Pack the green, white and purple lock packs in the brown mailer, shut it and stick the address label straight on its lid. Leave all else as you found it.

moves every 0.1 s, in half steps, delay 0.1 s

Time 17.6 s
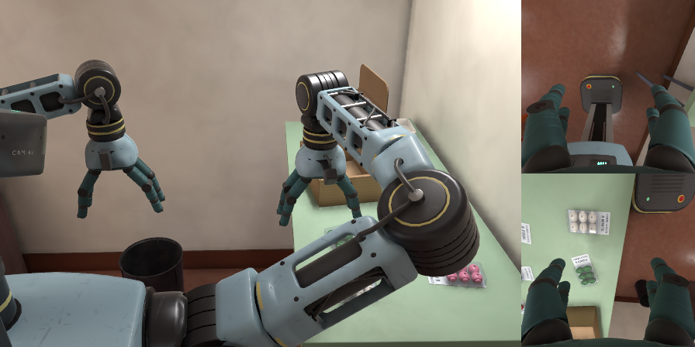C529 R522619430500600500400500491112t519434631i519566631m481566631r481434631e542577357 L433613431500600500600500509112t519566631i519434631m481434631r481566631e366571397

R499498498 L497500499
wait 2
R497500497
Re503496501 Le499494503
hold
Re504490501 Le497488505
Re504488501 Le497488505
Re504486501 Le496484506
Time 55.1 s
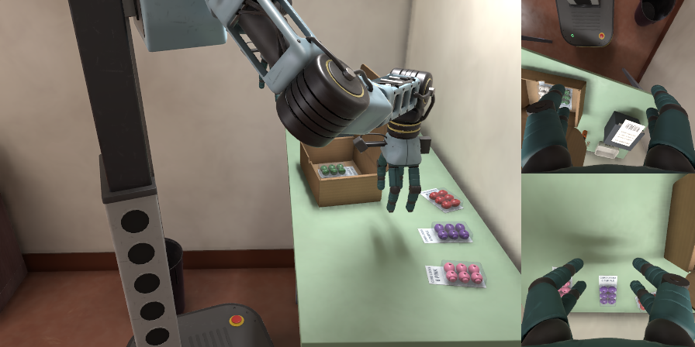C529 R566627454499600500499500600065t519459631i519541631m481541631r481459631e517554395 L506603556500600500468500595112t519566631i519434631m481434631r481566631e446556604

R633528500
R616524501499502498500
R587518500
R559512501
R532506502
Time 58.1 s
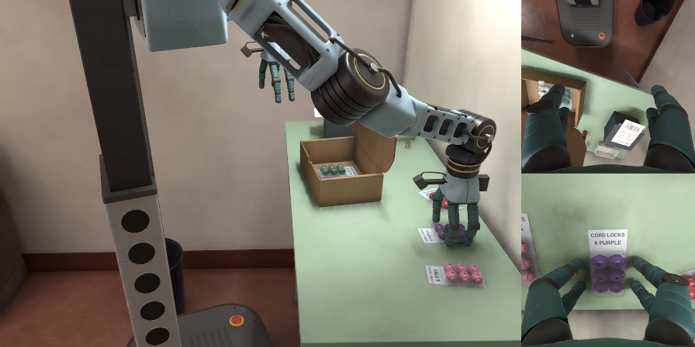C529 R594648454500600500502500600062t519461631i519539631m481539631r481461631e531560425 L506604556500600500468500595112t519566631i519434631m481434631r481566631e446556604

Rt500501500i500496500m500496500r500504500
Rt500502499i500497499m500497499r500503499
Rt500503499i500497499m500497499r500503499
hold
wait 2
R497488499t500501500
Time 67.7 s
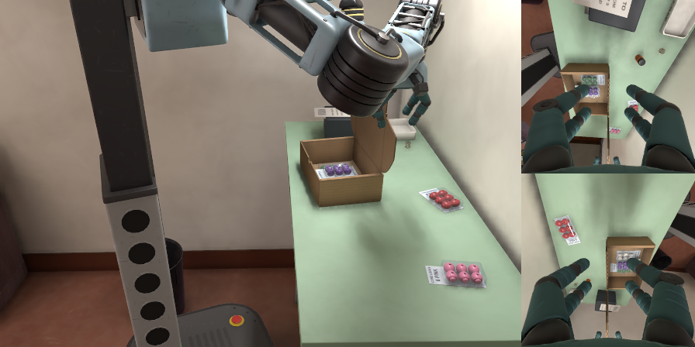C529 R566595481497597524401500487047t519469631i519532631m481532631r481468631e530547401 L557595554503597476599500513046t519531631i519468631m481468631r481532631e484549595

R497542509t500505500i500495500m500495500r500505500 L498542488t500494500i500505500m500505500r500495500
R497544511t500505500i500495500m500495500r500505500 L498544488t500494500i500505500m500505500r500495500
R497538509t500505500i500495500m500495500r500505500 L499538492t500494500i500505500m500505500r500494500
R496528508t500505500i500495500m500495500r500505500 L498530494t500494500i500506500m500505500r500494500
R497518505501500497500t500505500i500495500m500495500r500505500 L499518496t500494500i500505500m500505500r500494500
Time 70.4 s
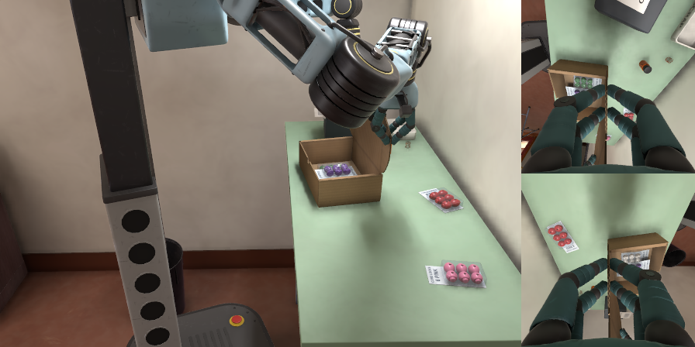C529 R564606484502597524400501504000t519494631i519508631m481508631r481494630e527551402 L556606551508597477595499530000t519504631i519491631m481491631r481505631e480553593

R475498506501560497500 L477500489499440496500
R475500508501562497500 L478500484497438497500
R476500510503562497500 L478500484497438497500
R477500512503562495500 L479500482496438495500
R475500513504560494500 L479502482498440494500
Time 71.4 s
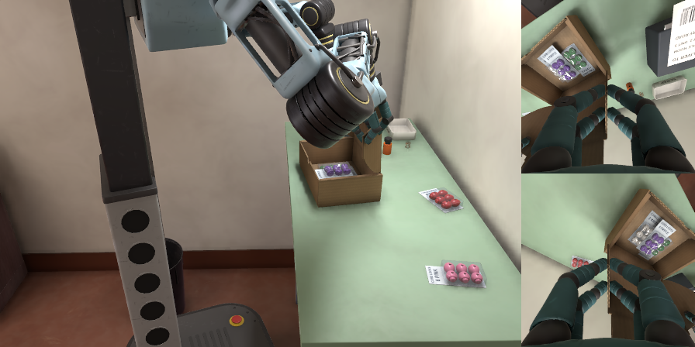C529 R555606487527595516440504580000t519494631i519507631m481507631r481493630e520560405 L548606546530595492537496593000t519504631i519491631m481491631r481505631e468562593

R472508518511558484500 L477510476492444482500
R470512518512556479500 L475512477492446477500
R467516515513552475500 L471516476491448473500e447536469
R462522513514544468500 L468522479492456465500
R459528510516536461500 L464528480494464458500
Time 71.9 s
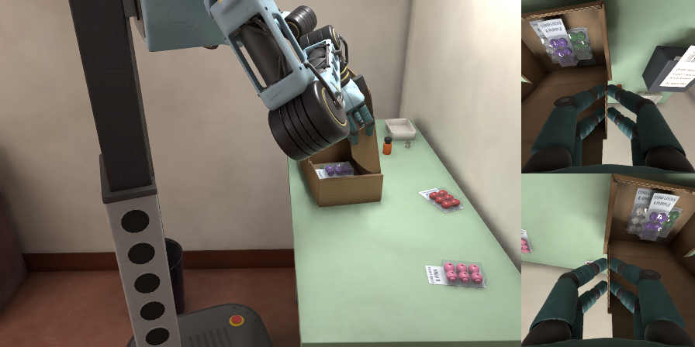C529 R550608490544589508478502598000t519494631i519507631m481507631r481493630e513568411 L543608542544590503496498600000t519504631i519491631m481491631r481505631e460568588

R457536504514524453500 L459536486499476452500
R456542500512512447500 L456542489501486447500
R456548496507502445500 L458548493506498443500
R458552493502494442500 L458552495512506441500
R463550491499490446500 L461552496516512446500
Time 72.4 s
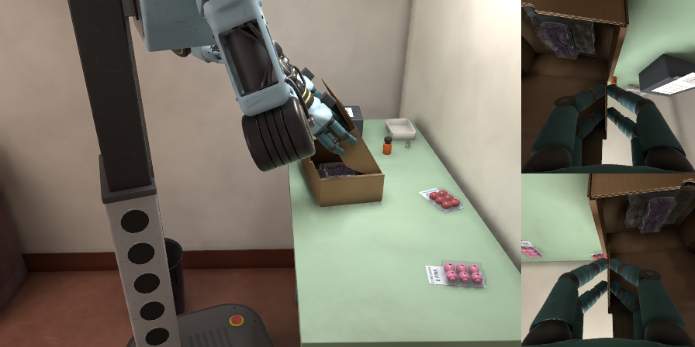C529 R542615491572569507495496600000t519494631i519507631m481507631r481494630e503573411 L536615539571569512479505598000t519504631i519491631m481490631r481504630e442572586

R468546492496488451500 L465548497516514453500t500489495r500486493
R477538493495488461500 L474538498513512464500
R484526495496492474500 L482528498511508475500
R491514497497494486500 L489516497
L495508497504502494500
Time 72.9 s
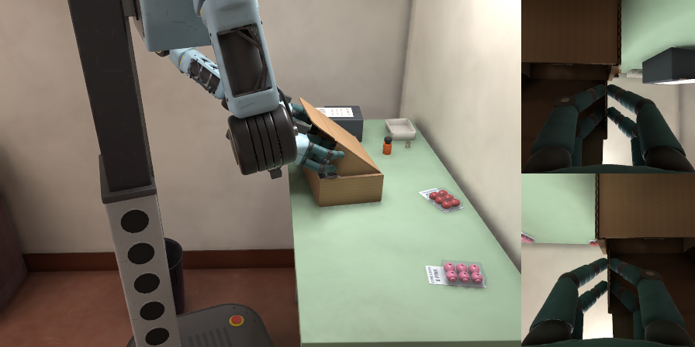C529 R537624489590542511487501599000t519494631i519508631m481507631r481493630e497575412 L531624539590542512487500599000t519504631i519491631m481491631r481505631e432571584

R498502501 Lr500484492
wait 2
Rt500509496i500486493m500488494r500512494
Rt500504499i500494498m500495498r500505498
Rt500499500i500501500m500501500r500499500
Rt500497500i500503500m500503500r500497500
Rt500496500i500505500m500505500r500496500
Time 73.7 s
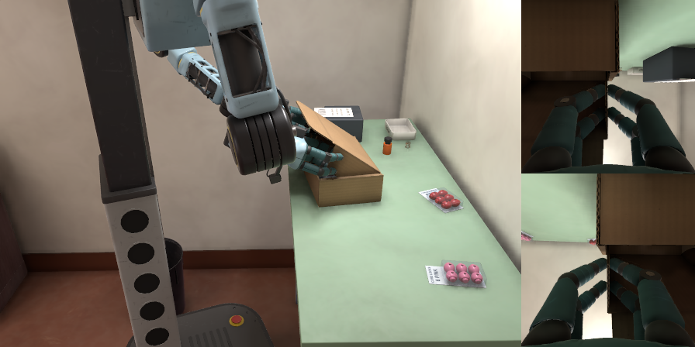C529 R536625489591539512486501599000t519492632i519509631m481508631r481491631e497575412 L530625539591539512488499599000t519504631i519491631m481491631r481505631e432572583

Rt500485499i500514500m500514500r500486500
Rt500473498i500524500m500525500r500471499
Rt500471498i500526500m500526500r500473500
Rt500482500r500482500
Rt500494501
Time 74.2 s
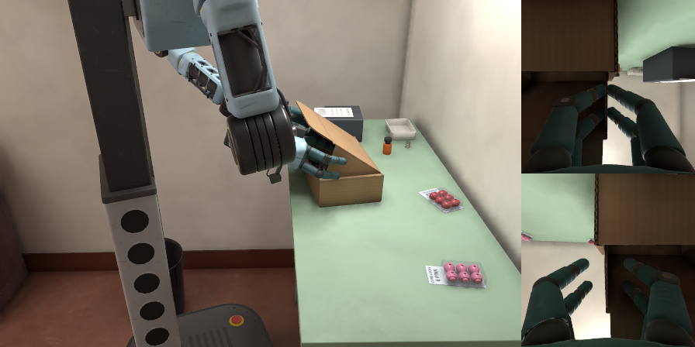C529 R536625489591539512486501599053t519463630i519532632m481532631r481466631e497575412 L530625539591539512488498599000t519505631i519491631m481491631r481505631e432572583

hold
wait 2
R495498497
R489496497
R477490495
R468486494498500501500
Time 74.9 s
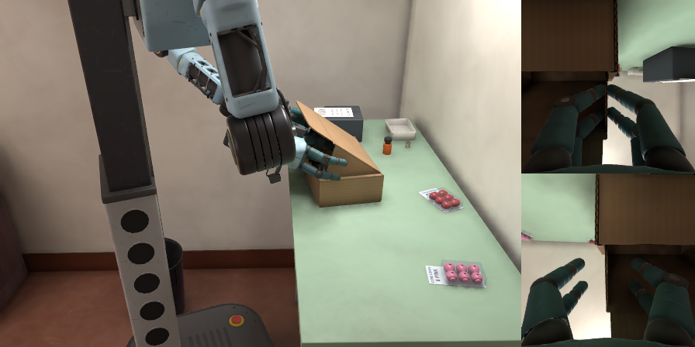C529 R536624489591539512486501599062t519461631i519539631m481538631r481461631e497575412 L530625539591539512488498599000t519505631i519491631m481491631r481505631e432572583

R465484482491496505500
R467482471482490508500
R478484453470482517500
R488488439460476524500
R502488432451470529500
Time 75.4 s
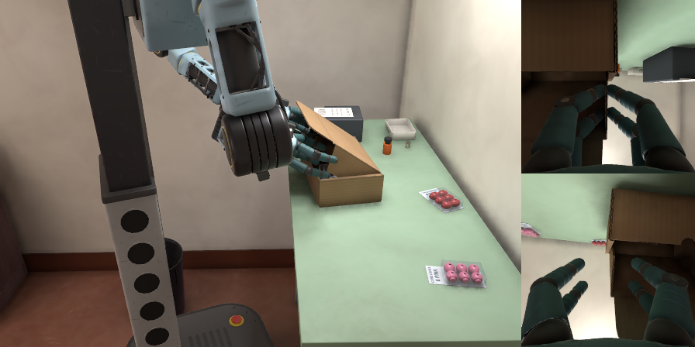C529 R529621485588545513481510598062t519461631i519539631m481539631r481461631e496572406 L530625539591539512488498599000t519505631i519491631m481491631r481505631e432572583

R514488434448468534500e548438435
R526482447449464538500
R538476462453462541500
R548468480456458546500
R556462492462458549500
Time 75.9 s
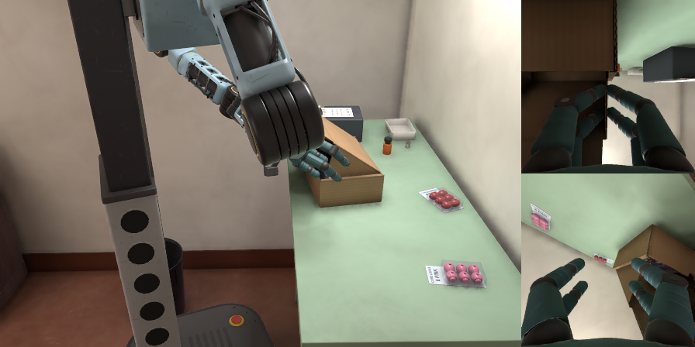C529 R532619472570570512452534581062t519461631i519539631m481539631r481461631e505559393 L530625539591539512488498599000t519505631i519491631m481491631r481505631e432572583

R559456501464456550500
R558454508467454551500
R546448516470450548500
R535444524473446545500
R522438533475440540500
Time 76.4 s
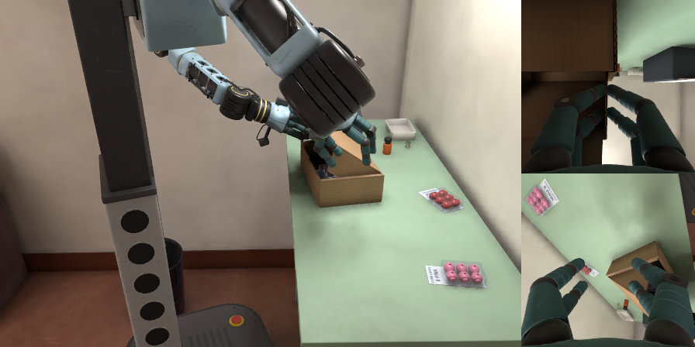C529 R544611472538592507418529549062t519461631i519539631m481539631r481461631e519549392 L530625539591539512488498599000t518505631i519491631m481491631r481504631e432572583

R510436541479438537500
R500440557484442533500
R491450575488448527500
R486462597492460520500
R481476618494472515500
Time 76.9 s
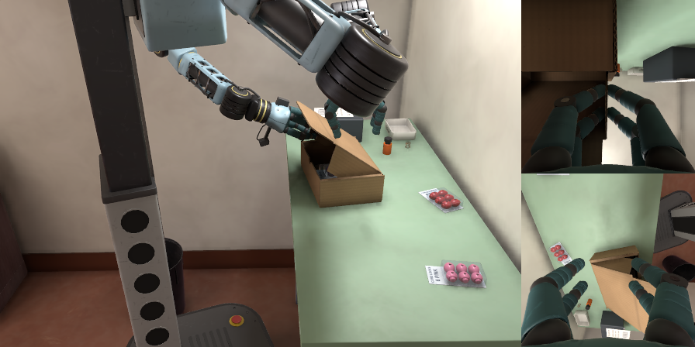C529 R546598481510599502401510507062t519461631i519539631m481539631r481461631e531548405 L530625539591539512488498599000t518505631i519491631m481491631r481504631e432572583

R478486634497482509500
R474492644498486507500
R474494637499490504500
R474496625501492502500
R480496597501494502500
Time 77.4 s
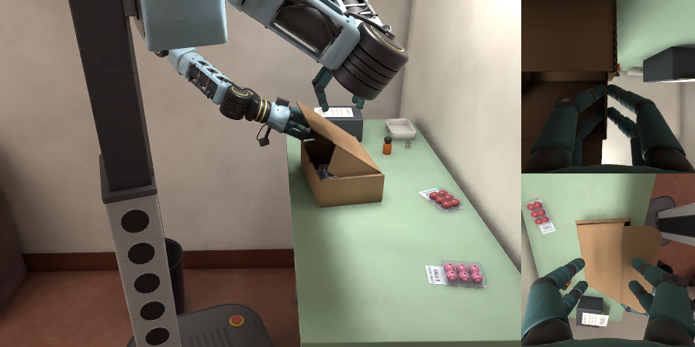C529 R541595509501600499400501490062t519461631i519539631m481539631r481461631e539552434 L530625539591539512488498599000t518505631i519491631m481491631r481504631e432572583

R485498568503496501500
R492498539
R497500516
R499500503502500499500
hold
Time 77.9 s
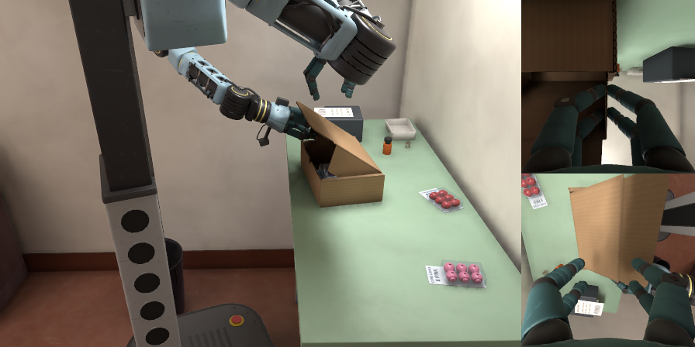C529 R538594524500600500401500487062t519461631i519539631m481539631r481461631e539551448 L530625539591539512488498599000t518505631i519491631m481491631r481504631e432572583

hold
hold
hold
R501500496
hold
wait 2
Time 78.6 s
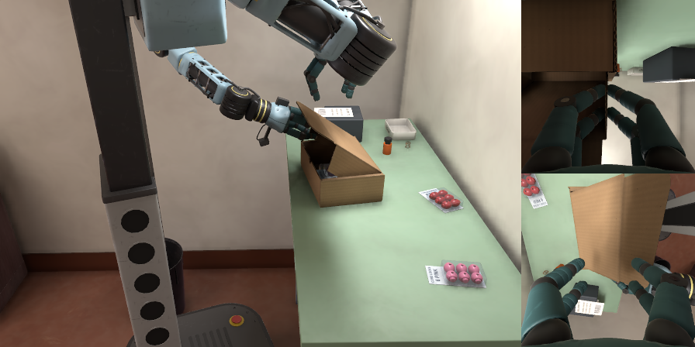C529 R539595523500600500401500487062t519461631i519539631m481539631r481461631e539551448 L530625539591539512488498599000t518505631i519491631m481491631r481504631e432572583

Lt500490495i500515493m500513494r500487493
Lt500496498i500506497m500506497r500494497
Lt500501500i500499500m500499500r500501500
Lt500503500i500497500m500497500r500503500
Lt500505500i500496500m500496500r500505500
Lt500516499i500486499m500486499r500515499
Lt500525500i500476500m500476500r500526500
Lt500529500i500468500m500467500r500534500
L497498499t500536500i500463500m500462500r500538500
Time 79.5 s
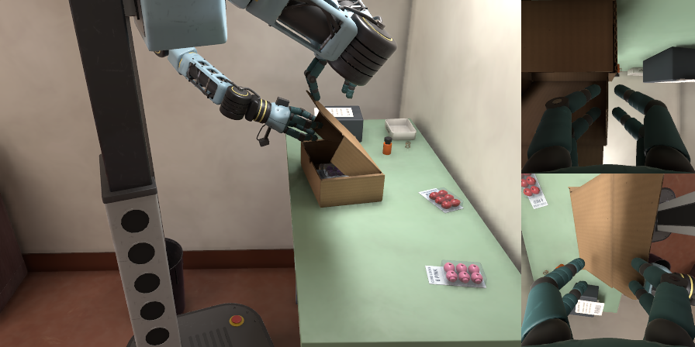C529 R539595523500600500401500487062t519461631i519539631m481539631r481461631e539551448 L530625539591539512488498599026t518521631i519478631m481478631r481518631e432572583

Lt500535499i500466499m500469500r500537499
Lt500524499i500476499m500477499
Lt500513499r500515499
hold
hold
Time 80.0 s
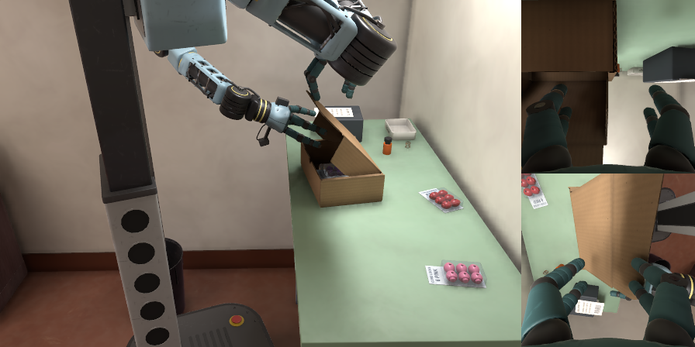C529 R539595523500600500401500487062t519461631i519539631m481539631r481461631e539551448 L530625539591539512488498599112t518564631i519435631m481436631r481564631e432572583

hold
L495498497
L491494497
L480490496
L469486496
L462484500506502498500
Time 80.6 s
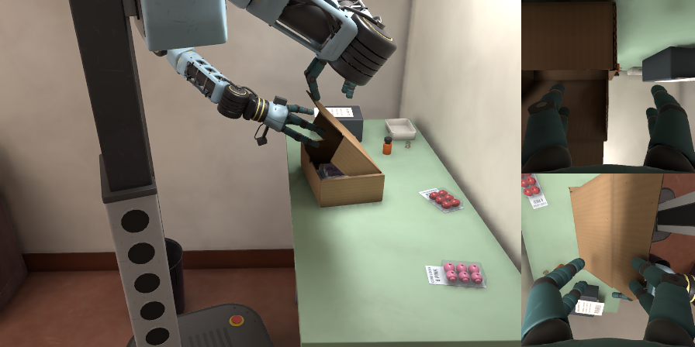C529 R539595523500600500401500487062t519461631i519539631m481539631r481461631e539551448 L528624539591539512488498599112t518566631i519434631m481434631r481566631e431571583

L461480509514506497500
L465478522528510497500
L472476537539514497500
L478478547549516496500
L482480553555518494500
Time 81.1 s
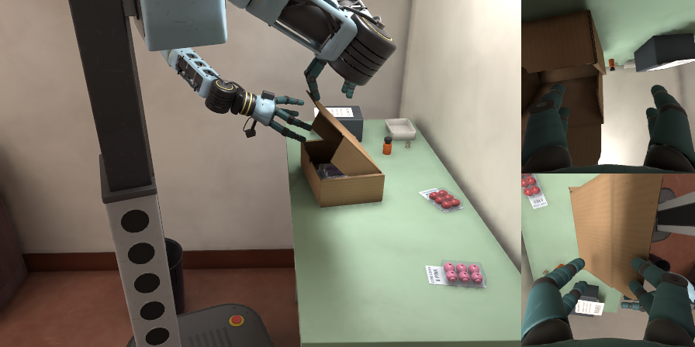C529 R539595523500600500401500487062t519461631i519539631m481539631r481461631e539551448 L521619543592536512494482598112t518566631i519434631m481434631r481566631e427567588

L487482551558522491500
L493484542559528487500
L502488531557534481500
L508490518557540475500
L517494507556546471500
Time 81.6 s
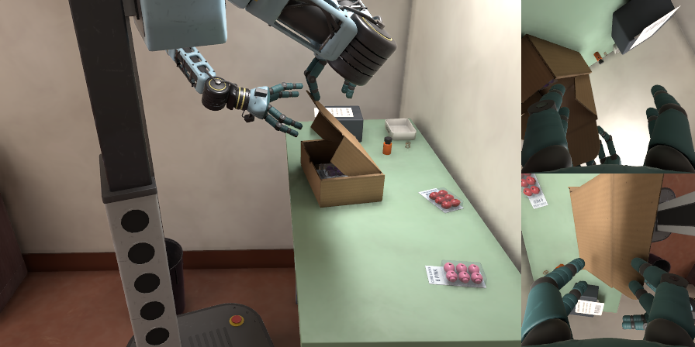C529 R539595523500600500401500487062t519461631i519539631m481539631r481461631e539551448 L520616552597524506509443581112t518566631i519434631m481434631r481566631e426560597

L519498500555550469500
L522498497553552470500
L524498496553552470500
L524498496553552470500
L523498494551550470500
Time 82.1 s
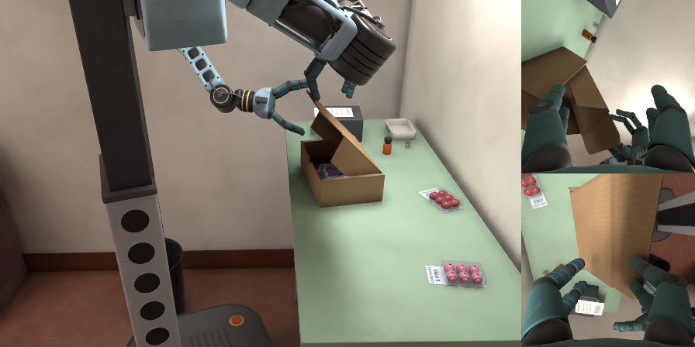C529 R539595523500600500401500487062t519461631i519539631m481539631r481461631e539551448 L524615552597505476516413546112t518566631i519434631m481434631r481566631e432557601

L520500491544544473500
L518500485535536478500
L515500480525524485500
L511500475515514493500
L508502472
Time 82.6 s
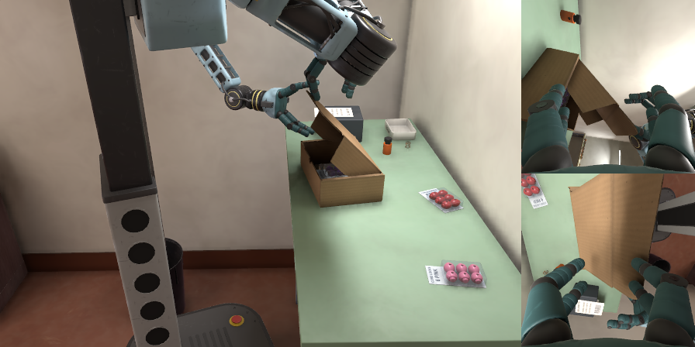C529 R539595524500600500401500487062t519461631i519539631m481539631r481461631e539551448 L528615549587500451509402517112t518566631i519434631m481434631r481566631e440556603

L506504473502502499500
L508504478
L511504482
L513504487
L511502490
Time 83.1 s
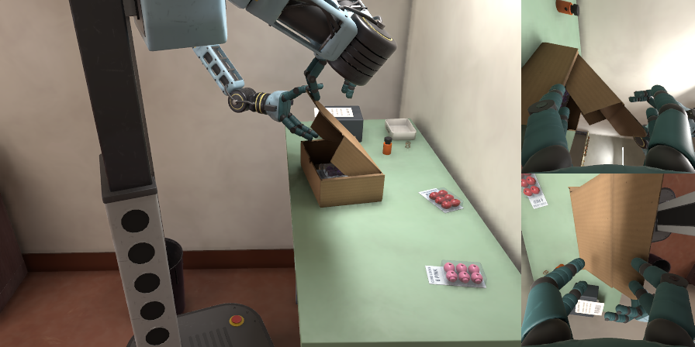C529 R539595523500600500401500487062t519461631i519539631m481539631r481461631e539551448 L530616545586500449509402515112t518566631i519434631m481434631r481566631e442558602

L508502493
L505500496
L503500497
hold
hold
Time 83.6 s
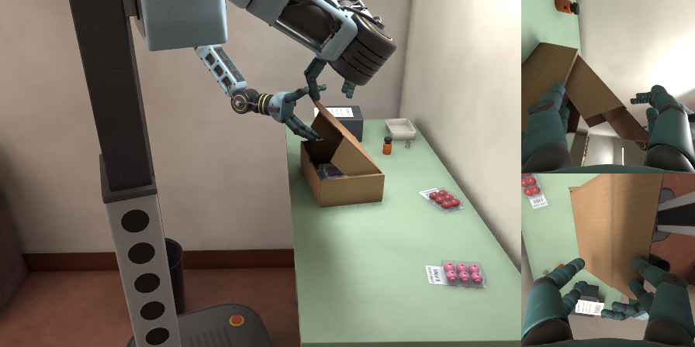C529 R539595523500600500401500487062t519461631i519539631m481539631r481461631e539551448 L532616544586500449509402515112t518566631i519434631m481434631r481566631e443559601

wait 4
L499498496
hold
hold
hold
L499500498
L499502498
R497500497 L499504496
R494502496 L499506496
R492506494500498500500 L499506496
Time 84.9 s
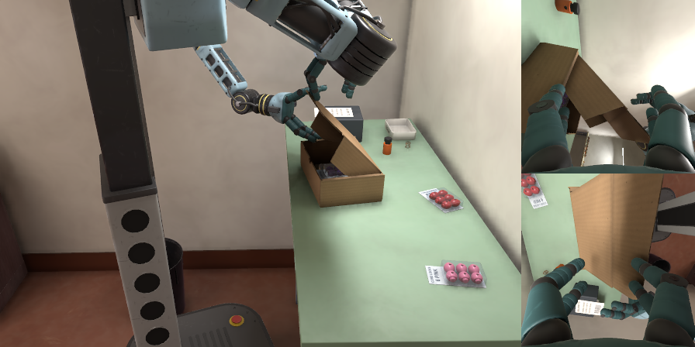C529 R539595523500600500401500487062t519461631i519539631m481539631r481461631e539551448 L532617544586500449509402515112t518566631i519434631m481434631r481566631e443559600

R487510494i500501499 L499506496
R483514493 L499506498
R477520495 L499504498
R473526494i500501500
R471530495
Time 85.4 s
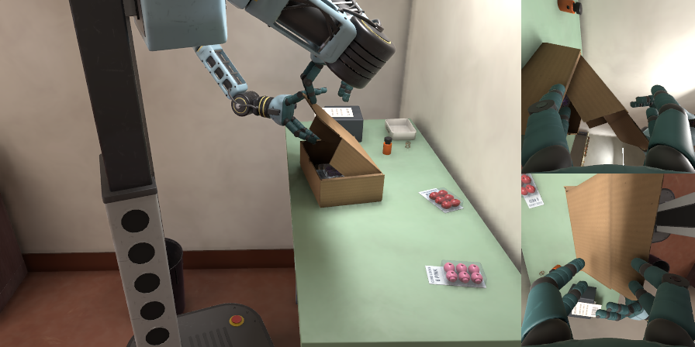C529 R535598523500600500401500486062t519461631i519539630m481538631r481461631e537553447 L532618544586500449509402515112t518566631i519434631m481436632r481566631e444560600

R473532494
R475534494m500501501 Lm500497499
R479538494i500501501m500502501 Lm500496498
R482540496501500497500
R486544496502500493500
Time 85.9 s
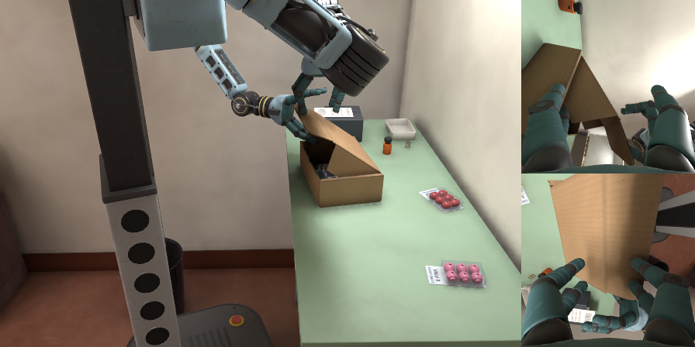C529 R531604522500600500401500486062t519461631i519539631m481538631r481461631e535556446 L532618543586500449509402515112t518566631i519434631m481435632r481566631e444560600

R492544496502500487500 Lm500496498
R497544497501500478500
R504542499503500472500m500502500
R510540499503500472500i500499500 Lm500495498
R519538500502500476500
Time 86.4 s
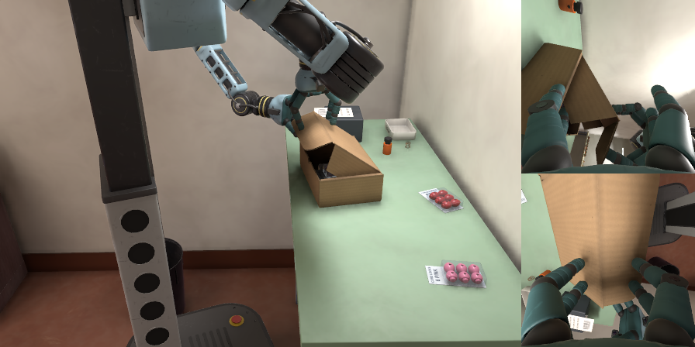C529 R530613522510600501401510487062t519461631i519540631m481539631r481461631e533558445 L532618543586500449509402515112t518566631i519434631m481435631r481566631e444560600

R526532502502500487500
R532524502500500500500 Lm500495498
R532510502499500511500m500503500
R530498501498500520500
R519484500497500522500
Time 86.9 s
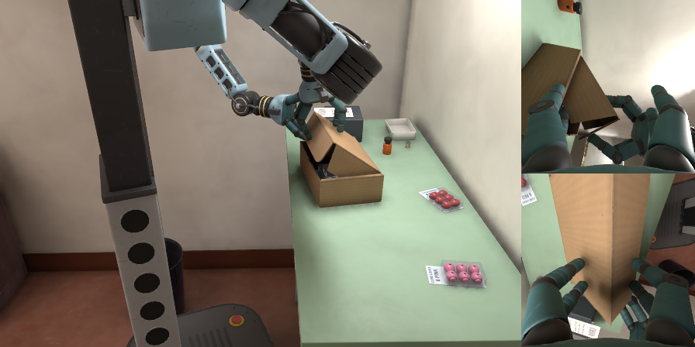C529 R535618523516599502402516487062t519461631i519540631m481540631r481461631e533559445 L533618543586500449509402515112t518566631i519434631m481435631r481566631e444560600

R506472500497500522500i500499500 Lm500494497
R493460498499500515500m500498500
R482452498499500511500i500498500m500497500 Lm500493497
R477454495m500496500
R477458495499500504500i500498500m500496500 Lm500492497
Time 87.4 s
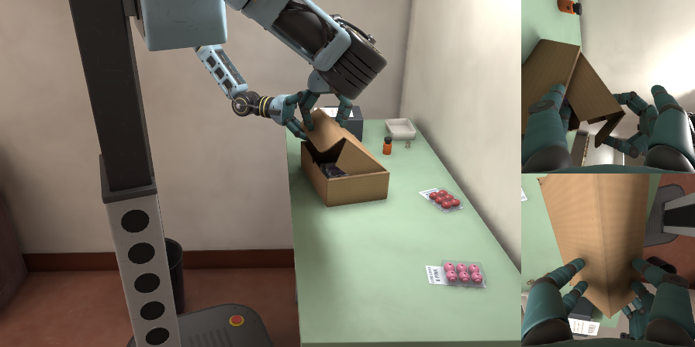C529 R535611522502600500401502486063t519461631i519540631m481542631r481461631e535556446 L533618544586500449509402515112t518566631i519434631m481436632r481566631e444560600

R482468496
R487476498m500499500
R493486498 Li500501499m500492496
hold
hold
